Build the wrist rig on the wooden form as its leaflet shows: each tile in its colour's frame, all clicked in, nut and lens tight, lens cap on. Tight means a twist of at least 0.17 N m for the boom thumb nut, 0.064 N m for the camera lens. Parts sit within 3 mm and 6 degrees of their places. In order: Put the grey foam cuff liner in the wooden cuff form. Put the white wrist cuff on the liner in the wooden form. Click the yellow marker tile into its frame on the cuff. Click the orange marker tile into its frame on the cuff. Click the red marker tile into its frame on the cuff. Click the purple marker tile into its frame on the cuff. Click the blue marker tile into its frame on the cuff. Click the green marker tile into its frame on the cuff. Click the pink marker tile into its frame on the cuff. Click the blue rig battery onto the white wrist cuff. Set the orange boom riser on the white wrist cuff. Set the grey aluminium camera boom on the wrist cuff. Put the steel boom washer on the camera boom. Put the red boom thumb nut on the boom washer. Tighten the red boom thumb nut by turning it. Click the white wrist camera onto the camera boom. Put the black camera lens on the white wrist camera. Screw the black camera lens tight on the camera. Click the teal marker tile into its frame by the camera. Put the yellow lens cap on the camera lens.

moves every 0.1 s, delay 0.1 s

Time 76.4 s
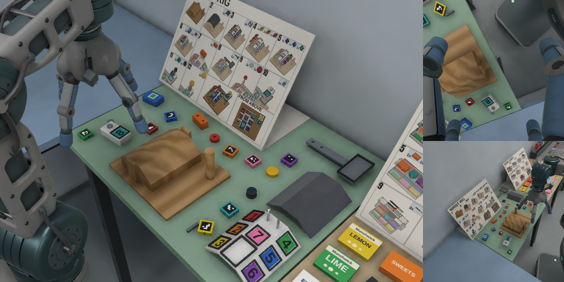C543 R443624411500600500414500550160t500407658i593500658m500593658r407500658e428568347

hold
R500497500
R500490500e500490500
R500483500e500483500
R500481500e500481500
R500484500e500484500
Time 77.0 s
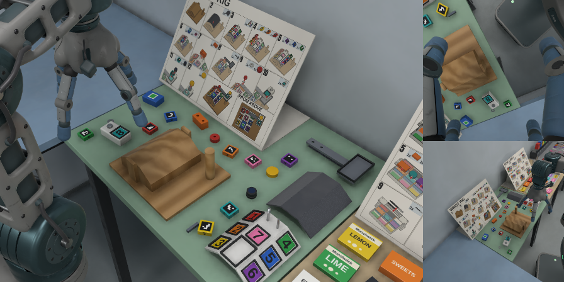C543 R443619411500600500414500550160t500407658i593500658m500593658r407500658e428564347

R500492500
hold
hold
B500500498
B500500491
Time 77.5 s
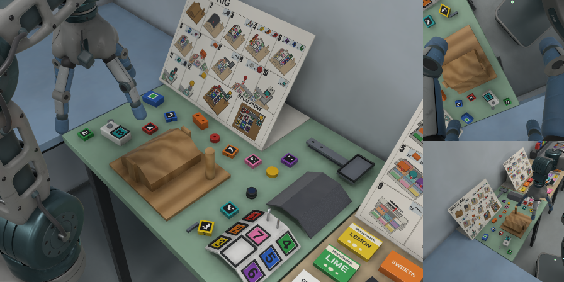C543 R443616411500600500414500550160t500407658i593500658m500593658r407500658e428560347

B500500481
B500500470
B499500460
B499500451
R500500499 B499500444
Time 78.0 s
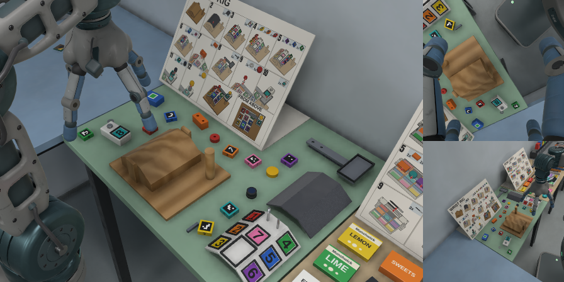C543 R450616405500600500418500558160t500407658i593500658m500593658r407500658e429560343

R501500499 B499500437
B500500432
B500500427
B499500424
B499500422
